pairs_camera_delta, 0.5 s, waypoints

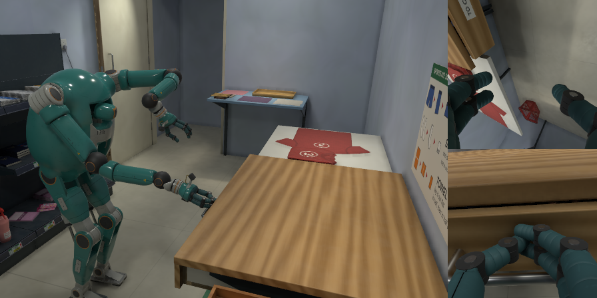R -37 212 1430, 92 36 -17, -29 32 -90, 0, tips 0 0 143, 12 0 142, -12 1 145. L -198 -58 1739, 59 68 43, -76 29 58, 66, tips 0 42 145, 12 -41 147, -12 -41 147. Base. Camera 1476, 3 -94 -33

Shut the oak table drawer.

R: position x=+22 y=+1 z=-2 rotation rx=+0.0 ry=-0.3 rz=+0.3 thumb thumb_x=+0 thumb_y=+18 thumb_z=-11 index index_x=+0 index_y=-13 index_z=-4 middle middle_x=+0 middle_y=-14 middle_z=-8 | L: position x=+2 y=+1 z=+0 rotation rx=+0.0 ry=+0.0 rz=+0.1 grip=+1 thumb thumb_x=+0 thumb_y=+0 thumb_z=+0 index index_x=+0 index_y=+0 index_z=-1 middle middle_x=+0 middle_y=+0 middle_z=-1 | base forward=+0 left=+0 turn_left=+0.0
